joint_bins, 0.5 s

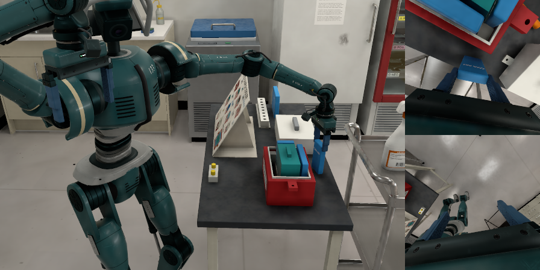R joints -6 133 37 92 -44 109 -153, 345 -335 571, 0 0 -100, 0 -100 0, 110. L joints 81 63 -100 52 -82 73 -143, 485 578 130, 0 1 -100, -75 66 1, 65. Torso joints 455. Base. Camera 997 -753 880, -57 68 -46, 78 63 -2

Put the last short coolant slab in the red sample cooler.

128 128 128 128 128 128 128 255 170 144 138 170 110 174 172 134 128 128 128 128
